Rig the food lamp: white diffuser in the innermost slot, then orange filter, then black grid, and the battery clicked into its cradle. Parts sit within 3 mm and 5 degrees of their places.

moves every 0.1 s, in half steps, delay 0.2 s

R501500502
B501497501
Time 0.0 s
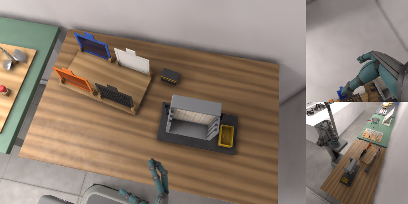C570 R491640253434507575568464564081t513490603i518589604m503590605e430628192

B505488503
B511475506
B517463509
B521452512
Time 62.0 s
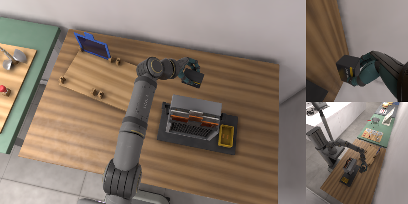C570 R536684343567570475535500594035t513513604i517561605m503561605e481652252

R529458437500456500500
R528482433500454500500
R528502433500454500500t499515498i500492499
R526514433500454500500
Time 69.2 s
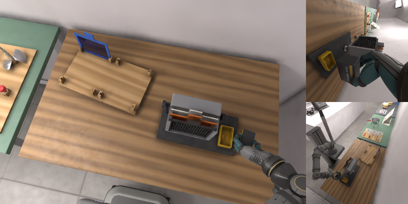C570 R575690284520571568404500528035t508515604i518563606m503563606e524656208

R482556550
R485540547
R490522532
hold
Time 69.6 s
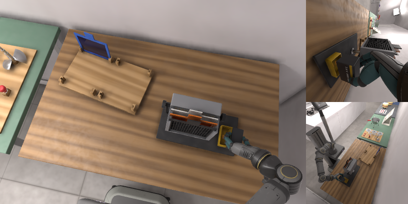C570 R572706292515571569402500521035t508515604i518563606m503563606e528663213

hold
hold
hold
hold
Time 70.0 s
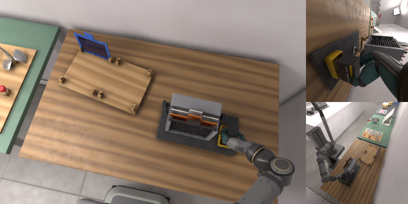C570 R571708295515571569402500521035t508516604i518563606m503563606e528663214

hold
R498498501
hold
Rt501517496
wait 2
R499498502506498507500
R499500502511496512500
R499502504515496517500
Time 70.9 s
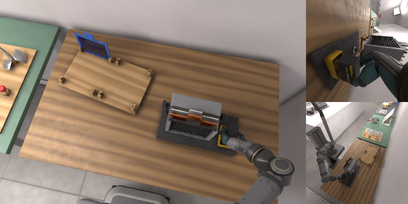C570 R571708295515571569402500521035t507516603i518563606m503563606e528663214

R499502504514496515500
R499506504509498512500
R499510502
R498512501502500501500
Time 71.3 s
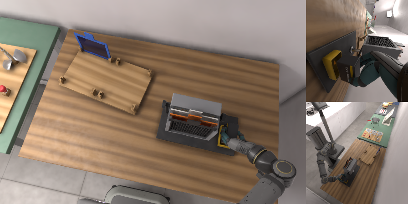C570 R571708296508567574402491519035t507516603i518563606m503563606e530668214

R499510498
R504506491
R509500487
R507498488498500499500
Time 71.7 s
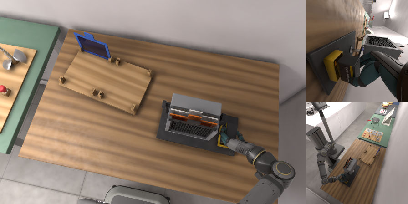C570 R571710296506565576402488518035t507516603i518563606m503563606e531670214

R503498495495500495500
R496502501491500490500
R495504503486500487500
R493506506483500484500
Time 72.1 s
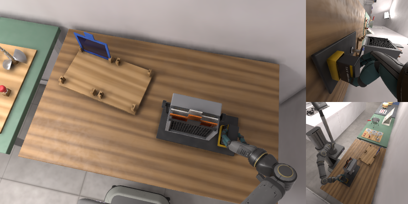C570 R572710295506566575402489518035t507516603i518564606m503563606e531670214

R491508506483500484500
R493510506
R495510503
R499508502498500499500t504516497
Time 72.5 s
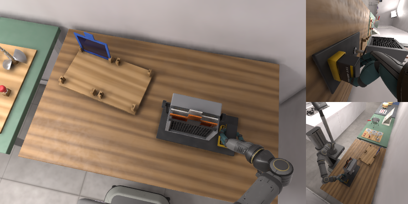C570 R571711296512571569402499519035t507516603i518564606m503564606e529666215

hold
hold
hold
R498504501t504528492i499483496m501490497
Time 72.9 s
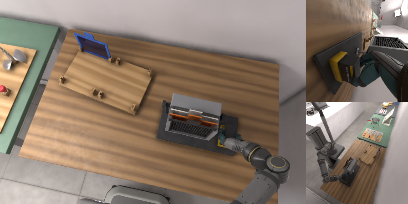C570 R570713296514572567402502519035t508516603i518564606m503564606e528665215

R498510501t507538484i499475492m501486495
R500514500t507539483
R500516500t508539483i499474492m500484495
R501516502
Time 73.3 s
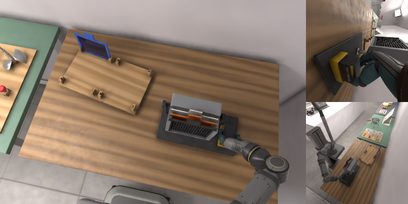C570 R570714296514572567402502519034t507517603i518563605m504564606e528665215

R501516502t508537485
R501520502
R501522502
R500522500
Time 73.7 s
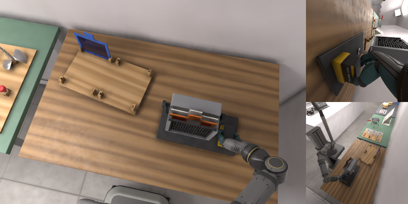C570 R570715296514572568402502519034t506518603i518564605m503564606e529666215

R501522502
hold
Rt511536486i500471490m501481494
hold
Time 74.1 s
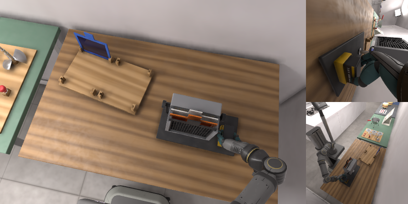C570 R570717296515572568402501519034t505518603i517564605m503564606e529666215

hold
hold
R502514499
R502508499
R502504499
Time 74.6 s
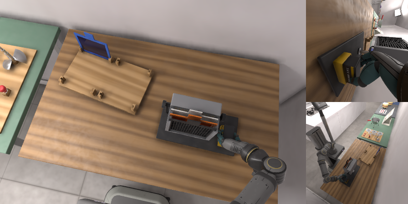C570 R570716296514572568402501520033t506516604i520562605m504562606e529666215

R502500499
R502496499
R502492499
hold
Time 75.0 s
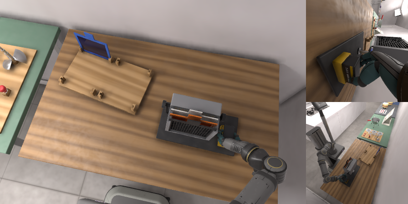C570 R570716296514572568402501519034t508516604i521562605m504562606e529666215

hold
R501494498
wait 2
R500498500500500500500t505538484
hold
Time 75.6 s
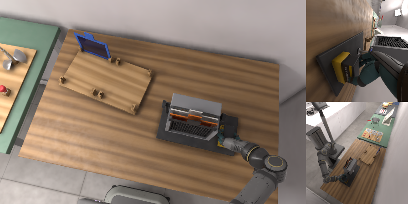C570 R570716297514573567402501519034t509516604i522562605m505562606e529666215

hold
hold
R500498500
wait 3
Rt503528491i496481494m499488496
Rt501509499i499494499m500496499
R501496498t500499500i501500500m500501500
Rt500499500i501501500m500501500
Rt500499500i501502500m500502500
Rt500498500i500502500m500502500
Rt501494500i500505500m500505500
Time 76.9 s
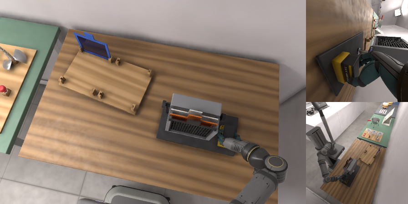C570 R570715296514573567402501519039t509513604i522565606m505565606e529666215

Rt502492500i498510500m499508499
Rt503494500i497507500m499506499
Rt502497500i497502499m499503499
hold
Ri498499500
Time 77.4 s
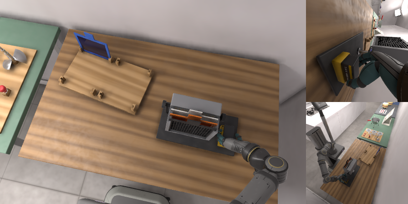C570 R570715296514573567402501519054t512507604i519573606m504572606e529666215

Rt501501500i499500500
hold
R499496498t501499500i500501500m500501500
R498482492
R496464485t500497500i500503500m500502500
R494446477t500497500i500503500m500503500
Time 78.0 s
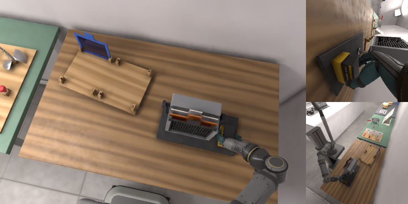C570 R570714296514573567402501519054t513506604i518573605m504573605e528665215

R491436465
R487430450t500497500i500503500m500503500
R485430434
R483434426t500497500i500502500m500503500
